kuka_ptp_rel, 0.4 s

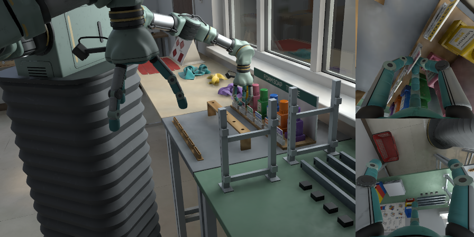R joints 98 55 -79 113 -126 131 101, 437 -284 400, 0 0 -100, 0 100 0, 142, tips 0 -82 147, 71 41 147, -71 41 147. L joints 48 70 -80 44 -97 72 49, 350 696 54, -3 -1 -100, -15 99 -1, 6, tips 0 11 145, 11 -6 147, -8 -2 146. Torso joints 493. Base. Camera 792 -807 620, -43 82 -37, 90 43 -9

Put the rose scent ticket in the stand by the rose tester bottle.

L: PTP_REL {A1 -0.01, A2 0.05, A3 0.00, A4 0.11, A5 -0.02, A6 -0.03, A7 0.08}
L: GRIP(58.6)
L: SET_thumb({thumb_x 0.0, thumb_y 27.8, thumb_z 1.2})
L: SET_index({index_x 22.5, index_y -13.2, index_z -0.5})
L: SET_middle({middle_x -24.2, middle_y -16.2, middle_z 0.8})
